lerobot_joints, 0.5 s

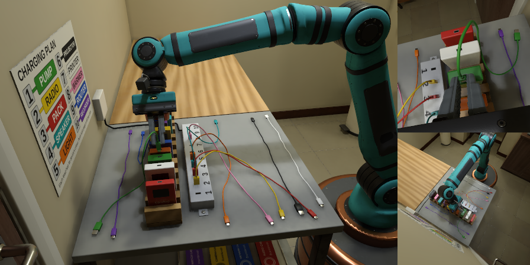R joints 3 17 82 36 84 82, 831 96 964, -1 59 -81, 100 1 0, 11. Base. Camera 774 773 1399, -6 -85 -53, -99 10 -4
{"j1.pos": 2.6, "j2.pos": 17.3, "j3.pos": 82.1, "j4.pos": 36.1, "j5.pos": 84.0, "j6.pos": 82.0, "grip.pos": 10, "forward.pos": 0.0, "left.pos": 0.0, "turn_left.pos": 0.0}

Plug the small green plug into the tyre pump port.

{"j1.pos": 1.9, "j2.pos": 17.3, "j3.pos": 82.9, "j4.pos": 36.3, "j5.pos": 82.9, "j6.pos": 82.0, "grip.pos": 0, "forward.pos": 0.2, "left.pos": 0.1, "turn_left.pos": 0.0}
